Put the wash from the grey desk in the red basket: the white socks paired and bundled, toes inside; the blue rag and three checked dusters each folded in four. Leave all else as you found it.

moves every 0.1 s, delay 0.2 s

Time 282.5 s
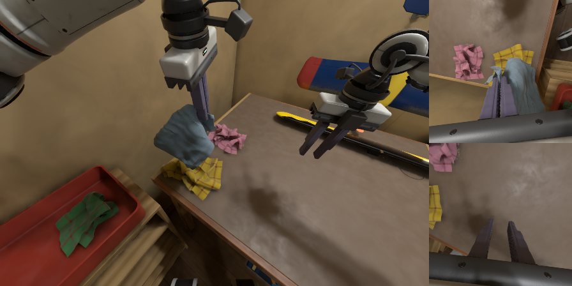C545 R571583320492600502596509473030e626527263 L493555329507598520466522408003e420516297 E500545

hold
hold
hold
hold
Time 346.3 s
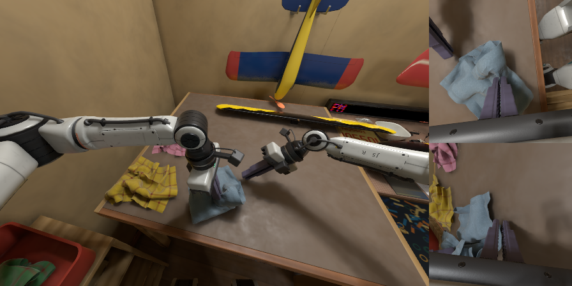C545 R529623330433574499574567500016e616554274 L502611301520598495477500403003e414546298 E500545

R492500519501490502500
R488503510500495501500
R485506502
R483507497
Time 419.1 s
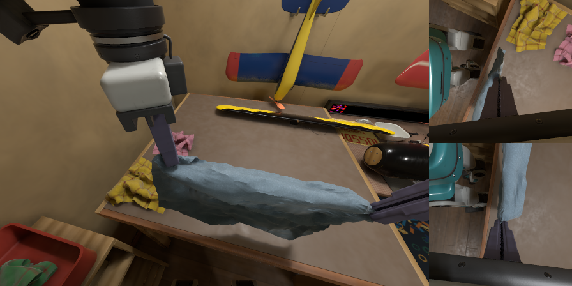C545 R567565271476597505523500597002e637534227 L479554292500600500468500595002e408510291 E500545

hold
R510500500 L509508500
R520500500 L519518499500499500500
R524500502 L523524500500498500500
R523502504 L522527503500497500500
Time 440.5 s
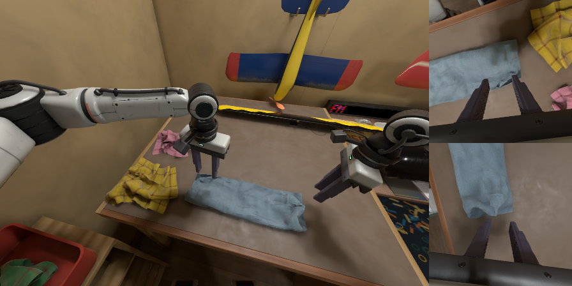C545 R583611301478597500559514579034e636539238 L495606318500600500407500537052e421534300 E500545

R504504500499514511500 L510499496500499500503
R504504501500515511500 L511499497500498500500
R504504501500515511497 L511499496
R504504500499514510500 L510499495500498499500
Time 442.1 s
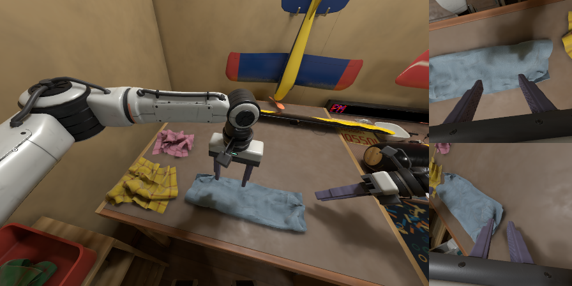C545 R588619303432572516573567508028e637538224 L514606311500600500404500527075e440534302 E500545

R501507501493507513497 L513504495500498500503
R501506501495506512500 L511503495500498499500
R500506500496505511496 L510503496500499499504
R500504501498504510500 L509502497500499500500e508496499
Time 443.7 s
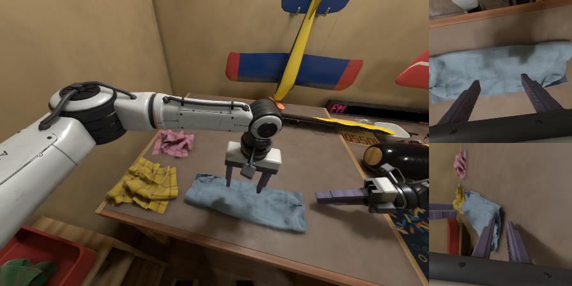C545 R589622303418554518553584490024e637541231 L523611307500600500403500523086e449536302 E500545

R508483496502492488500 L503520499501500500494
R508482496503491487506 L502521499500500500491
R507482495503491487500 L502519499
R506483496503490488500 L501518499
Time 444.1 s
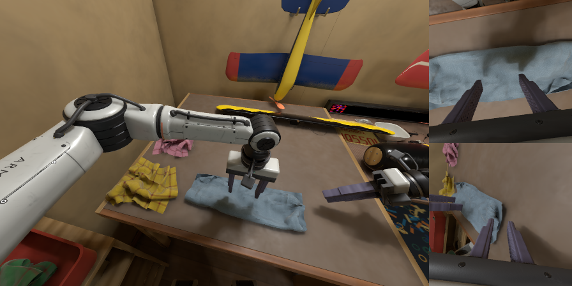C545 R593614301428568510569573500030e637538226 L524620306500600500403500523074e451541301 E500545

R504484497504489490500 L501517499
R502485498504488490504 L501515500
R502485498503488490500 L500513500
R502485498503488491500 L500513500
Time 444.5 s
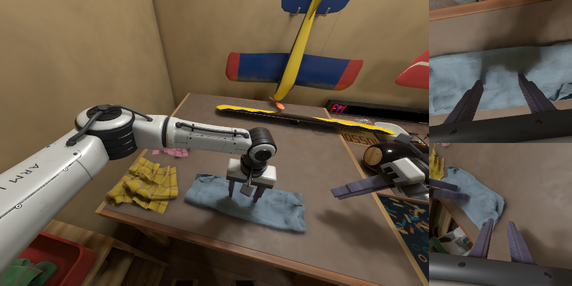C545 R595606300441581503580557518034e637537224 L525628306500600499403500523074e452545301 E500545

R501487498504490492500 L500511500
R501490499503492494500 L500508500
R501495499501495497500 L500505500
R500499500
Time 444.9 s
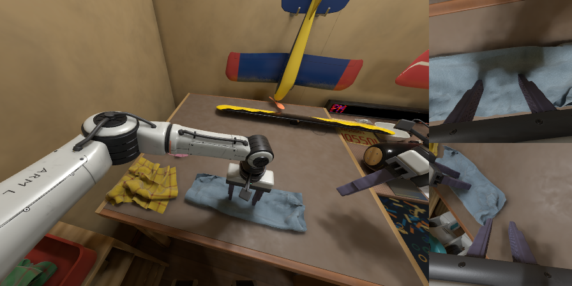C545 R596601299450587500582548531034e637537225 L525631306500600500403500524073e452548301 E500545

hold
L500504500500499500490
L500504500500499500490
L500504500500500500490
L499504500500500500494
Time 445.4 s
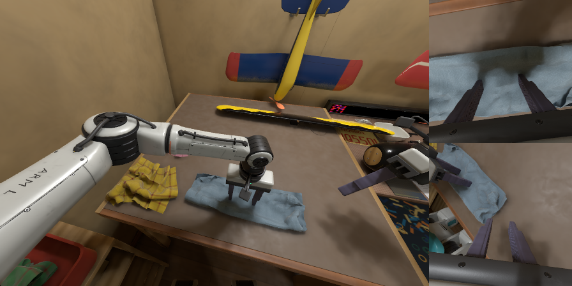C545 R596601299450587499582547532034e637537226 L525631306500600500403500523073e452548301 E500545

hold
hold
hold
hold
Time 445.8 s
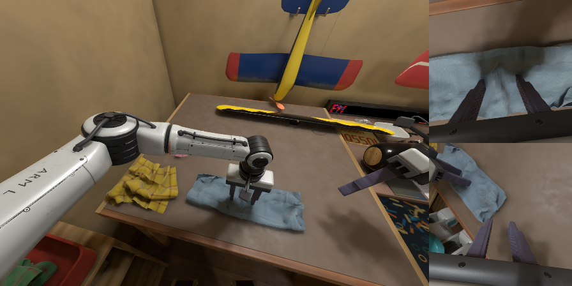C545 R596601299450587499582547532034e637537226 L525631306500600500403500523064e452548301 E500545

L499504500500500500490
L499504500500500500490
L499504500500500500494
hold
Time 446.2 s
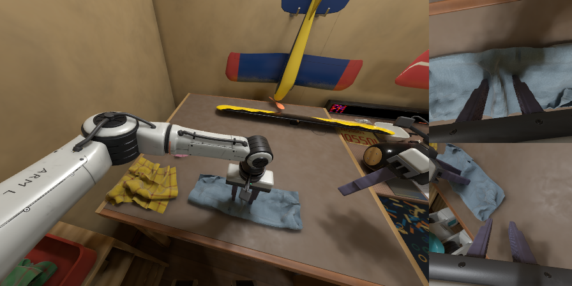C545 R596601299450587499582547532034e637537226 L525631306500600500403500523049e452548301 E500545

L500504500500500500490
L500504500500500500490
L499504500499500500495
hold
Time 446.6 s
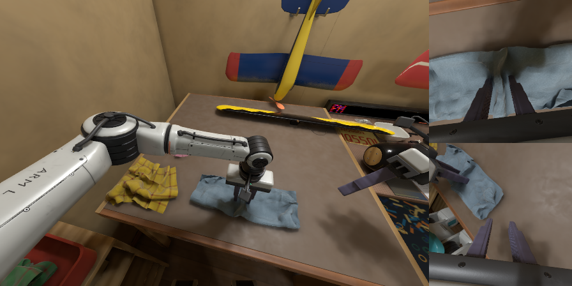C545 R596601299450587499582547532034e637537226 L525631306500600501403500523034e452548301 E500545

L499504500500500500490
L499504500500500500490
L500504499500500500495
hold
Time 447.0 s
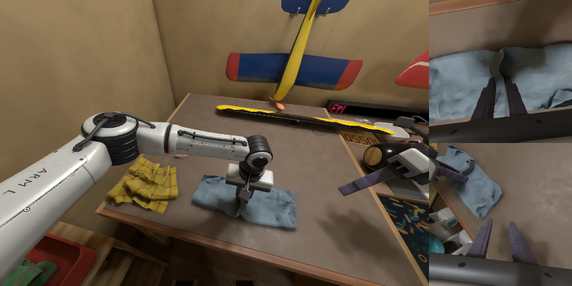C545 R596601299450587499582547532034e637537226 L525631306501600500403500523019e452548301 E500545

L500504499500500500493
L500504499500500500493
L499504500
hold
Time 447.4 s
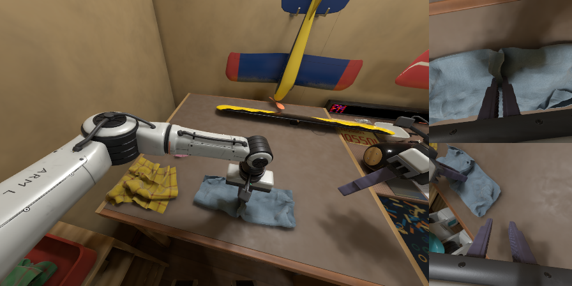C545 R596601299450587499582547532034e637537226 L525631306501600501403500523007e452548301 E500545

hold
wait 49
L499495500
L499485500
L500475500500500500495e499484502
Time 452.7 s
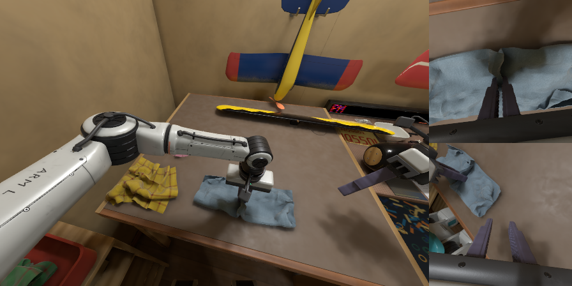C545 R596601299450587499582547532034e637537225 L525630306501600500403500523006e451547301 E500545

L500470499e499480502
L500467500
L500466500
L500464500
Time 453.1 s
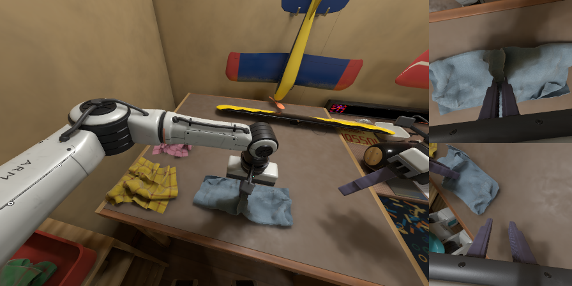C545 R596601299450587499582547532034e637537225 L525618306501600501403500523003e450539301 E500545

L500462500
L500460500
L500460500
L499462500e501479498
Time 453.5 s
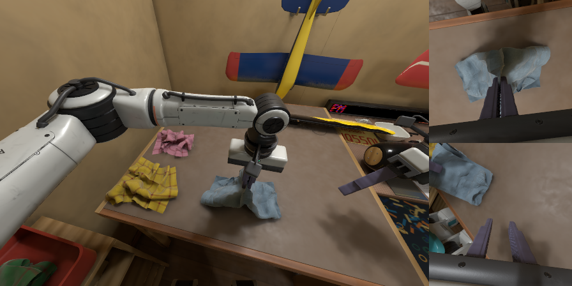C545 R596601299450587499582547532034e637537225 L525598306501600501403501523003e449531301 E500545

L498465500499498501500e501478497
L494466501500494501500
L490466500500489500500
L485467500500485500500
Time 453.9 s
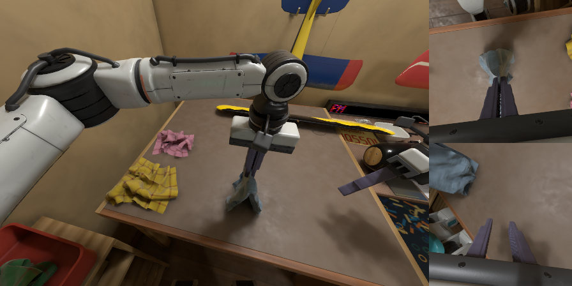C545 R596601299450587499582547532034e637537225 L523582306500600500401500517003e449522300 E500545

L483470501500483500500
L485475501500484500500
L488480501499487500500
L493489500499493501500
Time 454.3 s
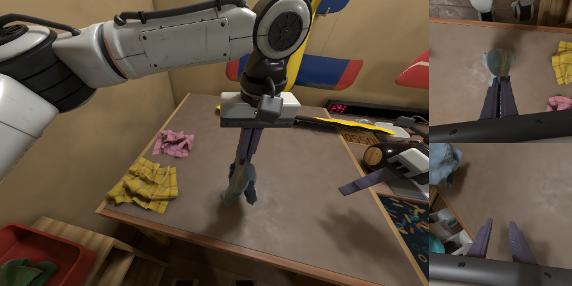C545 R596601299450587499582547532034e637537225 L516570307501600500400501493003e443516299 E500545

hold
hold
hold
hold
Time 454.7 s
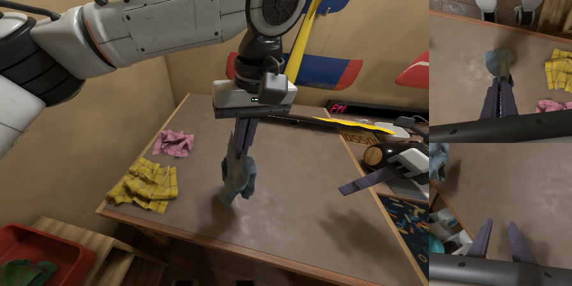C545 R596601299450587499582547532034e637537225 L515568307500600500401500489003e442514299 E500545

hold
L500500500
L500500500500499500500
hold
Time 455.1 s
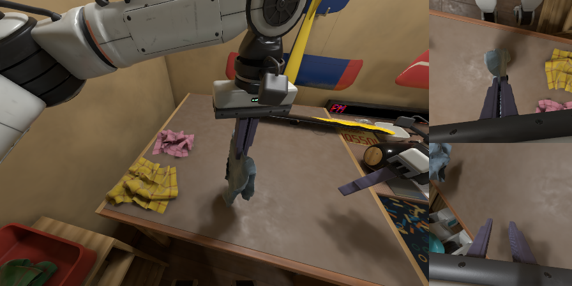C545 R596601299450587499582547532034e637537225 L515568307500600500401500489003e442514299 E500545

hold
hold
hold
hold
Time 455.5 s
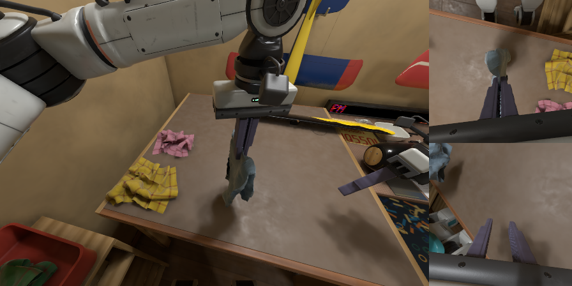C545 R596601299450587499582547532034e637537225 L515568307500600500401500488003e442514299 E500545

hold
hold
hold
hold
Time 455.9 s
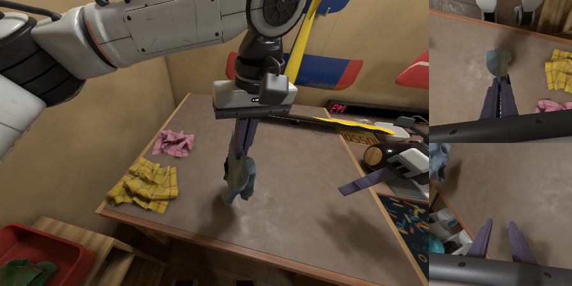C545 R596601299450587499582547532034e637537225 L515568307500600500401500488003e442514299 E500545

hold
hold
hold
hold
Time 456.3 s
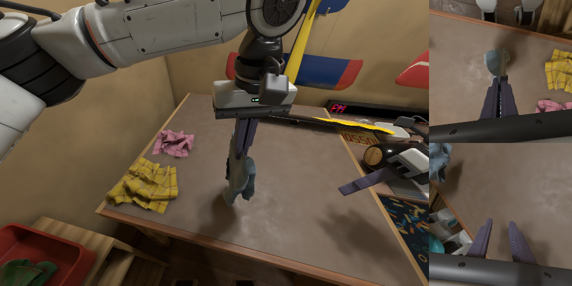C545 R596601299450587499582547532034e637537225 L515568307500600500401500488003e442514299 E500545

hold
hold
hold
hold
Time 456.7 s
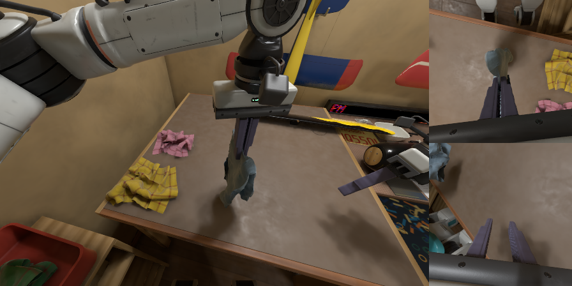C545 R596601299450587499582547532034e637537225 L515568307500600500401500488003e442514299 E500545

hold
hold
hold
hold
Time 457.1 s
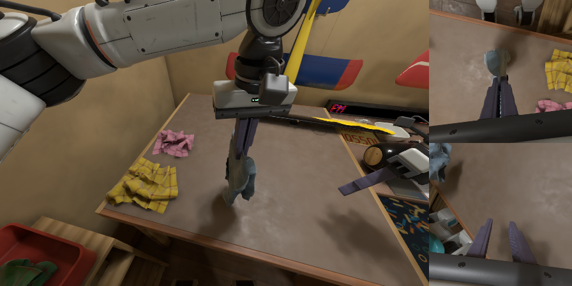C545 R596601299450587499582547532034e637537225 L515568307500600500401500488003e442514299 E500545

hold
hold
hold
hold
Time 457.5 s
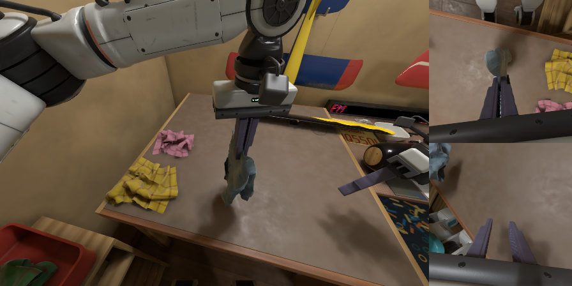C545 R596601299450587499582547532034e637537225 L515568307500600500401500488003e442514299 E500545

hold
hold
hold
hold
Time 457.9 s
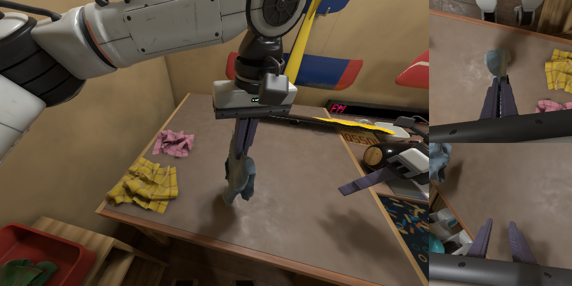C545 R596601299450587499582547532034e637537225 L515568307500600500401500488003e442514299 E500545

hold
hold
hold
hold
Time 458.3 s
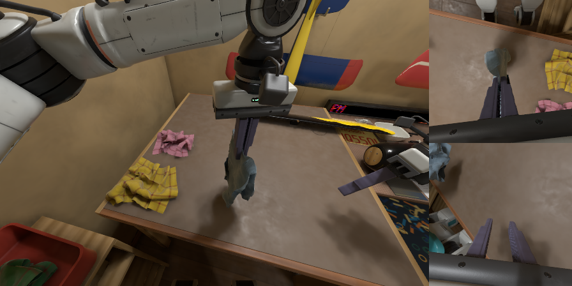C545 R596601299450587499582547532034e637537225 L515568307500600500401500488003e442514299 E500545

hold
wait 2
B500500504
B500500516
B500500532
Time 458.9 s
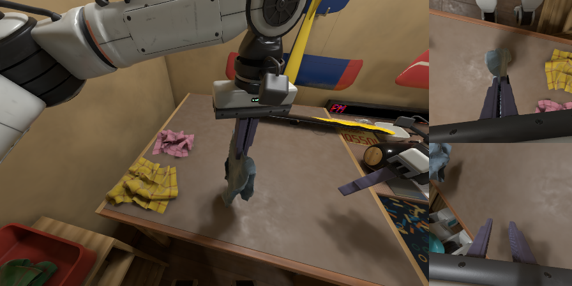C545 R596601299450587499582547532034e637537225 L515568307500600500401500488003e442514299 E500545

R498500501 L498500501 B500500547
B500500557
L499500500 B500500564
B500500566
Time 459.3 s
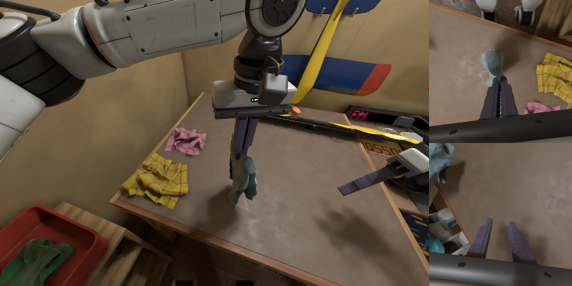C545 R595601299450587499582547532034e637537222 L515568307500600500401500488003e444514300 E500545

B500500563
B500500555
B500500543
B500500528
